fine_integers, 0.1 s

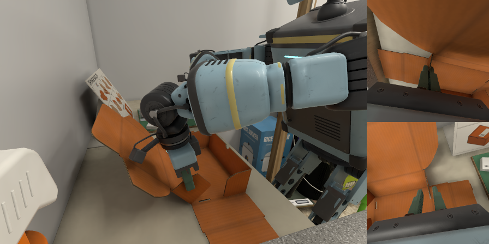R 531 -121 120, 59 -1 -81, -2 -100 -1, 24. L 586 137 71, -24 1 -97, -2 -100 -1, 2. Base. Camera 704 481 377, -27 -89 -38, -96 30 -1
53105,-12089,12024,29885,-306,9670,2406,58584,13690,7063,-31098,330,3811,207,0,0,0

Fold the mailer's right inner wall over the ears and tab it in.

52497,-14685,11801,30422,-319,7885,6,58269,13725,6983,-31163,451,2554,0,9,-3,-3
